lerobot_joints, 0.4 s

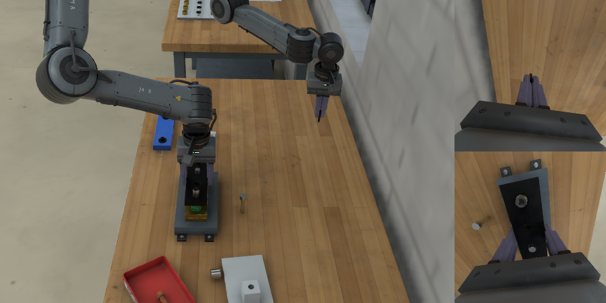R joints 35 37 -86 98 -59 -45 3, 277 -152 99, 0 0 -100, -73 -69 0, 56. L joints -9 0 -3 99 41 -89 89, 359 281 142, 0 0 -100, -80 -60 0, 5. Torso joints 731. Base. Camera 991 -834 963, -53 59 -62, 73 68 2
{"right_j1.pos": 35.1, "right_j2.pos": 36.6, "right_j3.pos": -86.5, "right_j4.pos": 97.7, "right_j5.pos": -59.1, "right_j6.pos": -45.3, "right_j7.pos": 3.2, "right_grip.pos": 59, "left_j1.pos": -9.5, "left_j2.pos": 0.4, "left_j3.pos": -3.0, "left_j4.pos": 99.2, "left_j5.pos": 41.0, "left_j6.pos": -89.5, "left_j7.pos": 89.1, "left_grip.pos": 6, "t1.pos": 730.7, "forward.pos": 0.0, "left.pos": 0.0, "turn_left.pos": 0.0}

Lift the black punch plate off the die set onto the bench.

{"right_j1.pos": 36.8, "right_j2.pos": 37.5, "right_j3.pos": -84.0, "right_j4.pos": 103.8, "right_j5.pos": -68.0, "right_j6.pos": -45.9, "right_j7.pos": 11.2, "right_grip.pos": 49, "left_j1.pos": -9.4, "left_j2.pos": 0.4, "left_j3.pos": -3.0, "left_j4.pos": 99.1, "left_j5.pos": 41.0, "left_j6.pos": -89.5, "left_j7.pos": 89.1, "left_grip.pos": 0, "t1.pos": 730.9, "forward.pos": 0.0, "left.pos": 0.0, "turn_left.pos": 0.0}
